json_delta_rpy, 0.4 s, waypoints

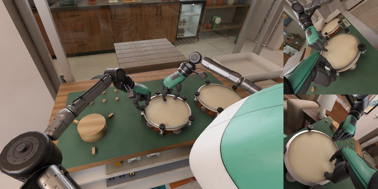R 636 -41 72, -1 -1 -100, -3 100 0, 22, tips 15 21 125, 15 73 125, 7 44 74, -10 40 66, -22 39 59. L 602 109 81, -1 0 -100, -29 96 0, 9, tips 19 -30 124, 15 -63 125, 7 -45 63, -11 -43 56, -22 -42 51. Base. Camera 112 214 569, 75 -16 -64, -22 -98 -1

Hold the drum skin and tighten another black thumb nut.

{"right": {"position": {"x": 1.5, "y": -1.3, "z": -18.4}, "rotation": {"roll": -0.4, "pitch": 0.7, "yaw": -0.1}, "grip": 0.28, "thumb": {"thumb_x": 0.7, "thumb_y": -1.8, "thumb_z": 0.6}, "index": {"index_x": -1.0, "index_y": 4.7, "index_z": 1.8}, "middle": {"middle_x": -0.1, "middle_y": 0.3, "middle_z": 0.1}, "ring": {"ring_x": -0.1, "ring_y": -0.7, "ring_z": -0.1}, "little": {"little_x": 0.3, "little_y": 0.1, "little_z": -0.1}}, "left": {"position": {"x": 1.7, "y": -0.2, "z": -2.1}, "rotation": {"roll": 0.2, "pitch": 0.6, "yaw": -0.6}, "grip": 0.00, "thumb": {"thumb_x": -0.2, "thumb_y": 1.2, "thumb_z": 0.0}, "index": {"index_x": 0.1, "index_y": -1.0, "index_z": -0.4}, "middle": {"middle_x": -0.1, "middle_y": 0.2, "middle_z": 0.7}, "ring": {"ring_x": -0.2, "ring_y": -0.3, "ring_z": -0.4}, "little": {"little_x": 0.6, "little_y": 0.6, "little_z": 0.6}}, "base": {"forward": -0.1, "left": 0.0, "turn_left": 0.0}}
